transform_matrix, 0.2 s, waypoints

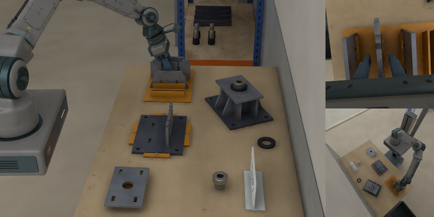R 511 478 56, 37 -2 -93, -7 -100 0, 38. Base. Camera 564 -1231 935, -5 85 -53, 100 3 -4
matrix: 0.925 -0.066 0.373 0.511 -0.062 -0.998 -0.022 0.478 0.374 -0.003 -0.927 0.056; gripper: 0.038
base: 0.000 0.000 0.000

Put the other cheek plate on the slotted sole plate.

stay
